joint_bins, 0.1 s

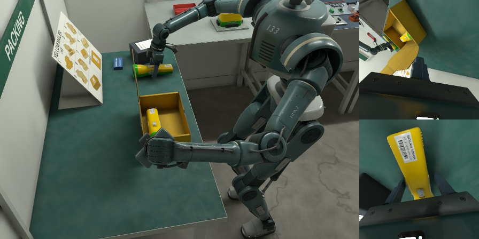R joints 44 63 -57 94 64 -69 25, 490 -377 824, 24 2 -97, -5 100 1, 75. L joints 59 42 -32 59 99 -96 -39, 572 291 999, 8 -74 -67, 77 47 -43, 0. Torso joints 403. Base. Camera 607 987 1737, -13 -73 -67, -98 19 -1

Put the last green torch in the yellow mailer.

128 128 128 128 128 128 128 82 128 128 128 128 128 128 128 0 128 128 128 128
